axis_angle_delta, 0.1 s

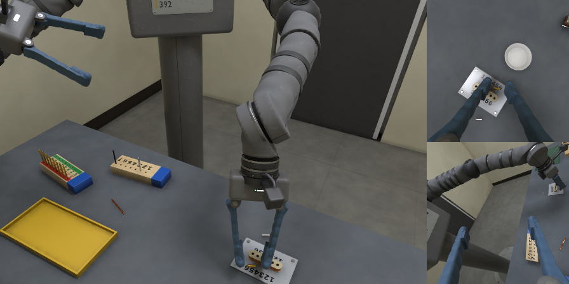R 395 -238 315, 3 90 -43, 89 -22 -40, 124. L 755 13 42, 34 -11 -93, -31 -95 0, 29. Camera 1090 -145 548, -80 19 -57, 23 97 1

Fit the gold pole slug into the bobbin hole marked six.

right position: 0.0 0.0 0.0
left position: -0.2 -0.4 -0.2; rotation: 0.18 -0.44 0.88 0.1; gripper: 2.1
